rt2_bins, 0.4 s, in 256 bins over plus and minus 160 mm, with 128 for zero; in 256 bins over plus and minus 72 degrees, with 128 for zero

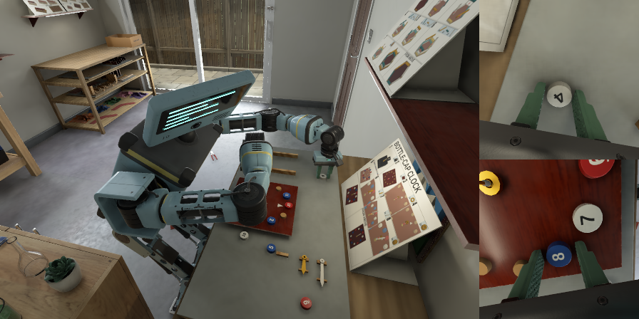R 363 106 901, 1 -1 -100, -100 0 -1, 42. L 653 245 880, -1 1 -100, -98 -21 0, 35. Base. Camera 508 -685 1606, -21 78 -59, 97 24 -3

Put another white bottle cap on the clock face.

0 128 127 133 128 128 128 147 128 128 128 128 128 128 199 128 128 128
